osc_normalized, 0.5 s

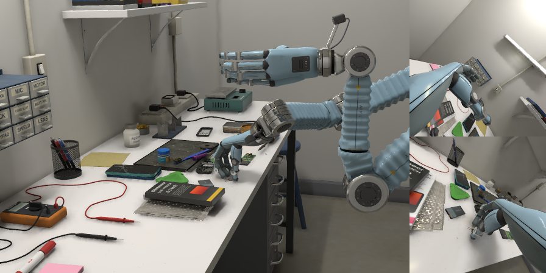R 680 63 18, -1 3 -100, 86 -51 -2, 22, tips 16 70 129, 25 108 128, 6 108 128, -11 109 123, -28 112 106. L 589 220 370, 74 -67 -2, -67 -74 4, 108, tips 16 -23 126, 25 -155 127, 7 -155 127, -11 -156 122, -28 -156 103. Camera 325 1392 519, 29 -92 -27, -95 -30 -3

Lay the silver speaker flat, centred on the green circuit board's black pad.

[0.002, -0.001, -0.015, 0.000, 0.000, 0.000, 0.60, 0.000, 0.000, 0.000, 0.000, 0.000, 0.000, 0.000, 0.000, 0.000, 0.000, 0.000, 0.000, 0.000, 0.000, 0.000, 0.000, 0.000, 0.000, 0.000, 0.000, 0.000, -1.00, 0.000, 0.000, 0.000, 0.000, 0.000, 0.000, 0.000, 0.000, 0.000, 0.000, 0.000, 0.000, 0.000, 0.000, 0.000]
